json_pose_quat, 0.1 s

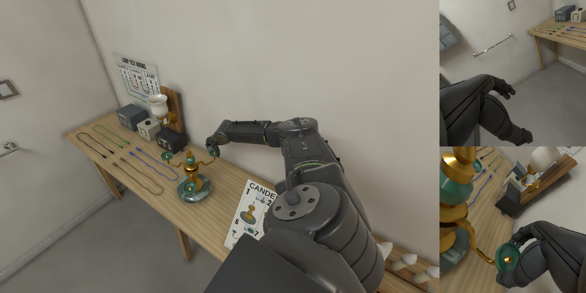R 521 -568 987, -4 -9 -100, 96 -28 -2, 47, tips 12 8 104, 20 66 105, 5 68 105, -9 36 47, -18 35 43. L 403 300 1098, 0 -27 -96, -100 -1 0, 65, tips 13 -1 104, 20 -78 106, 5 -78 105, -8 -34 55, -18 -33 50. Base. Head -53 41. Camera 104 -68 1595, 45 -60 -66, -79 -61 0
{"right": {"position": [0.521, -0.568, 0.987], "rotation": [0.022, 0.799, 0.599, -0.042], "gripper": 0.047, "thumb": [0.012, 0.008, 0.104], "index": [0.020, 0.066, 0.105], "middle": [0.005, 0.068, 0.105], "ring": [-0.009, 0.036, 0.047], "little": [-0.018, 0.035, 0.043]}, "left": {"position": [0.403, 0.300, 1.098], "rotation": [0.098, 0.705, -0.695, 0.098], "gripper": 0.065, "thumb": [0.013, -0.001, 0.104], "index": [0.020, -0.078, 0.106], "middle": [0.005, -0.078, 0.105], "ring": [-0.008, -0.034, 0.055], "little": [-0.018, -0.033, 0.050]}, "base": [0.000, 0.000, 0.000], "head": [-0.919, 0.721]}

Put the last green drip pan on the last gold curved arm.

{"right": {"position": [0.520, -0.568, 0.987], "gripper": 0.032, "thumb": [0.014, 0.020, 0.103], "index": [0.019, 0.060, 0.105], "middle": [0.005, 0.062, 0.104]}, "left": {"thumb": [0.013, -0.001, 0.105], "index": [0.020, -0.077, 0.105], "ring": [-0.009, -0.034, 0.055], "little": [-0.017, -0.033, 0.050]}}
